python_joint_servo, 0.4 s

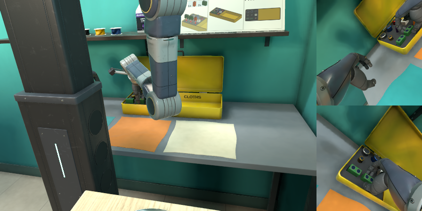R joints -48 8 7 92 -25 -70 41, 433 19 68, 2 0 -100, 100 4 2, 25, tips 15 27 124, 24 67 125, 6 67 125, -10 40 63, -22 40 57. L joints 1 -4 23 113 27 -79 -39, 406 258 117, 3 -1 -100, -95 31 -3, 40, tips 15 -20 124, 24 -74 125, 7 -74 125, -10 -40 66, -22 -39 59. Torso joints 600. Base. Camera -551 -370 480, 88 27 -39, 26 -96 -6
right.servo_j([-0.830, 0.137, 0.114, 1.611, -0.441, -1.221, 0.713])
right.gripper.move(0.025)
right.move_thumb(0.015, 0.027, 0.124)
right.move_index(0.024, 0.067, 0.125)
right.move_middle(0.006, 0.067, 0.125)
right.move_ring(-0.010, 0.040, 0.063)
right.move_little(-0.022, 0.040, 0.057)
left.servo_j([0.019, -0.070, 0.395, 1.974, 0.465, -1.384, -0.689])
left.gripper.move(0.040)
left.move_thumb(0.015, -0.020, 0.124)
left.move_index(0.024, -0.074, 0.125)
left.move_middle(0.007, -0.074, 0.125)
left.move_ring(-0.010, -0.040, 0.066)
left.move_little(-0.022, -0.039, 0.059)
torso.move(0.600)
base.move(0.000, 0.000, 0.000)

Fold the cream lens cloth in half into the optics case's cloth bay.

right.servo_j([-0.831, 0.131, 0.114, 1.606, -0.443, -1.212, 0.718])
right.gripper.move(0.026)
right.move_thumb(0.015, 0.026, 0.125)
right.move_index(0.024, 0.068, 0.125)
right.move_ring(-0.010, 0.040, 0.066)
right.move_little(-0.021, 0.040, 0.059)
left.servo_j([0.030, -0.074, 0.382, 1.965, 0.466, -1.371, -0.693])
left.move_ring(-0.010, -0.040, 0.065)
left.move_little(-0.022, -0.040, 0.059)
torso.move(0.615)
